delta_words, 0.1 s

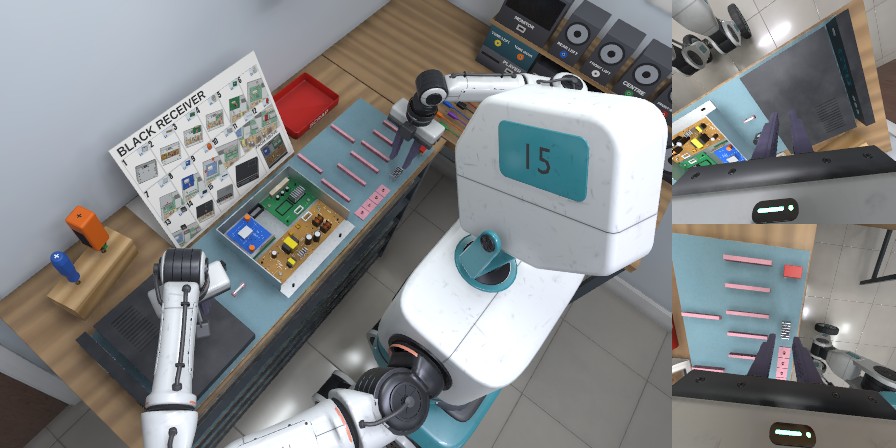R 310 1008 771, -1 100 0, 76 0 -65, 32. L -148 964 318, -5 100 7, -86 0 -52, 20. Base. Camera 1109, 12 87 48, 99 -14 0

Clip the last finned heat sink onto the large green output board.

R right 5 down 10 away 2 ccw 2 L right 0 tipaway 0 B500500500
